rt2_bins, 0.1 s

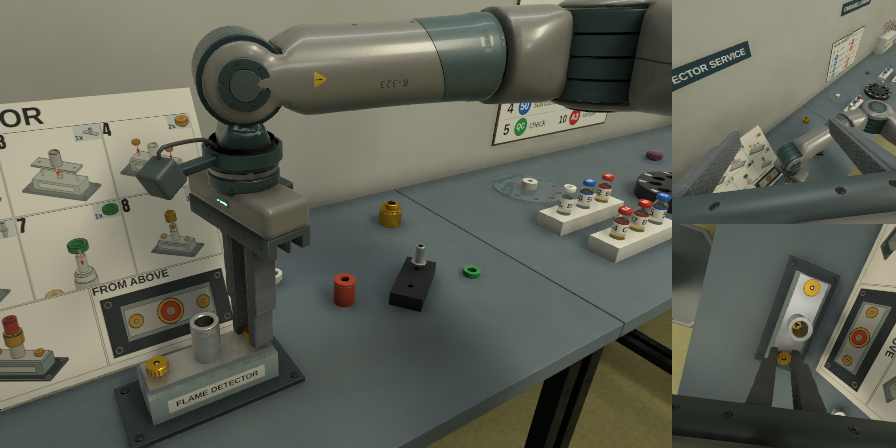R 624 -32 62, 0 0 -100, 99 15 0, 19. L 555 40 590, 60 -58 -55, -67 -74 6, 128. Camera 238 143 402, 72 -52 -46, -57 -82 3

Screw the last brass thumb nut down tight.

0 128 128 128 128 128 85 255 128 128 128 128 128 128 0
